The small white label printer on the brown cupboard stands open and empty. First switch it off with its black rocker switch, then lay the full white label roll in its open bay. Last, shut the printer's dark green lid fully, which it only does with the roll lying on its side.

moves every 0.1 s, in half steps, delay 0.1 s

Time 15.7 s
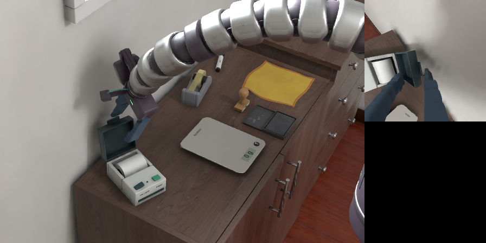C540 R473774574469586541447449568065e541665530

R538484434480500484500
R541494425475502480500
R541504418471502477500
R541520418468500476500
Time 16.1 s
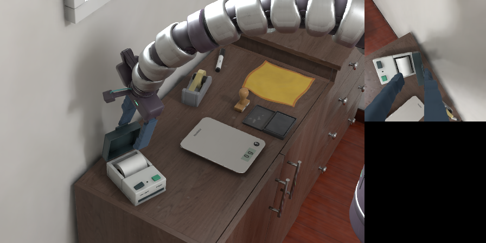C540 R481772559479594527443466575065e542659528

R540534422466498475500
R540546437471498479500
R536554448480500484500
R530554463488500490500
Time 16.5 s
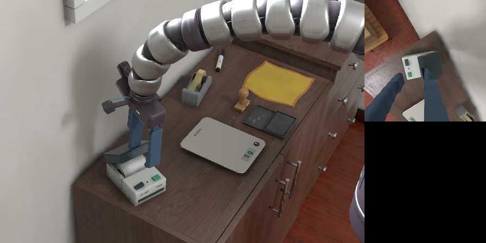C540 R488779545493599508439490578065e540664529

R520546477
R512534487
R508520494
R505512497
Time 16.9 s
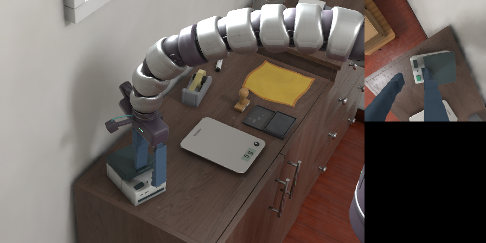C540 R492790539498600503439496579065e538672528

R504512499
R504512499498500499500
hold
hold
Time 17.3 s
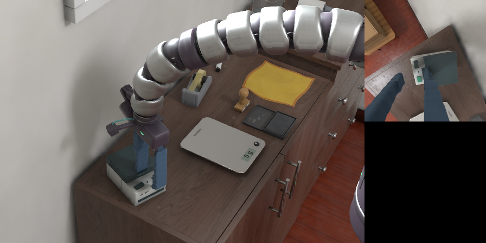C540 R492791539498600503439496579065e538673528

R504472499499500502540
R509438498499500502540
R520404498500500500540
R530394498498500499537
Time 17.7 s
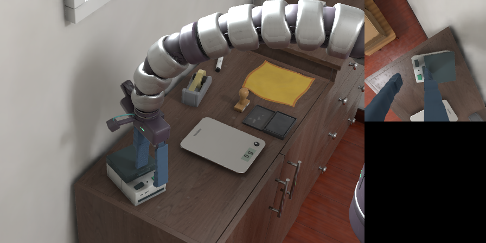C540 R494783539497600503439496579088e541661528

R539406495
R537426494
R524458497
R511482499
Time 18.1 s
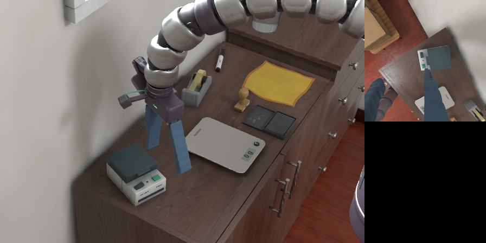C540 R500765538496600502439496579116e547645528

hold
R502494501501500498500
R502494501
hold
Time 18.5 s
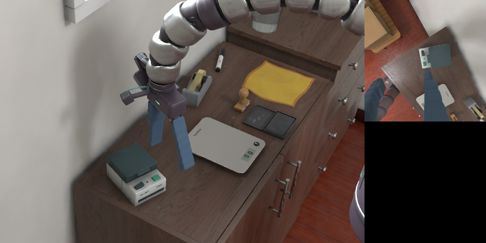C540 R501765537498600502439497579116e546645528

hold
hold
hold
hold
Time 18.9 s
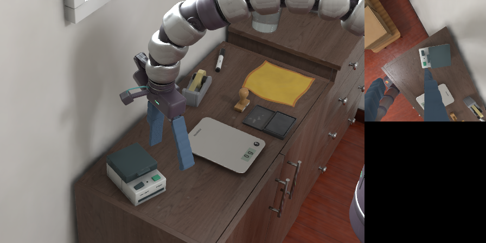C540 R501765537498600503439497579116e546645528

hold
hold
hold
hold
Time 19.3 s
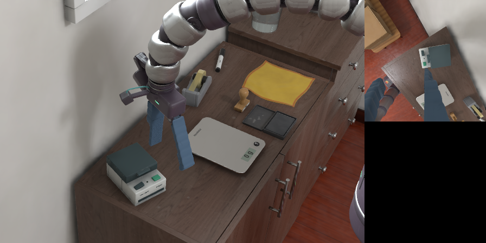C540 R501765537498600503439497579116e546645528

done
